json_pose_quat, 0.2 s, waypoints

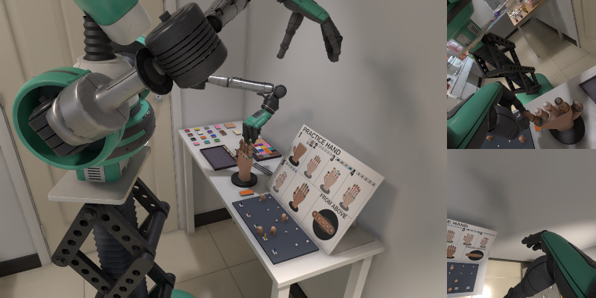R 490 13 631, 0 0 -100, 100 0 0, 96, tips 15 -12 123, 21 106 124, 4 106 125, -13 107 122, -28 104 102. L 392 401 206, -1 -2 -100, 86 51 -2, 1, tips 15 -36 124, 16 -59 125, 7 -45 63, -10 -43 56, -22 -42 51. Base. Camera 336 -772 792, -4 88 -47, 100 5 1
{"right": {"position": [0.490, 0.013, 0.631], "rotation": [0.001, -0.707, -0.707, 0.001], "gripper": 0.096, "thumb": [0.015, -0.012, 0.123], "index": [0.021, 0.106, 0.124], "middle": [0.004, 0.106, 0.125], "ring": [-0.013, 0.107, 0.122], "little": [-0.028, 0.104, 0.102]}, "left": {"position": [0.392, 0.401, 0.206], "rotation": [0.001, -0.492, -0.870, 0.010], "gripper": 0.001, "thumb": [0.015, -0.036, 0.124], "index": [0.016, -0.059, 0.125], "middle": [0.007, -0.045, 0.063], "ring": [-0.010, -0.043, 0.056], "little": [-0.022, -0.042, 0.051]}, "base": [0.000, 0.000, 0.000]}

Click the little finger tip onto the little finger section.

{"right": {"position": [0.491, 0.014, 0.630], "rotation": [0.000, -0.707, -0.707, 0.000]}, "left": {"position": [0.393, 0.401, 0.194], "rotation": [0.002, -0.492, -0.871, 0.011], "gripper": 0.000, "thumb": [0.017, -0.048, 0.119], "index": [0.018, -0.046, 0.120], "little": [-0.021, -0.041, 0.051]}, "base": [0.001, 0.001, 0.000]}
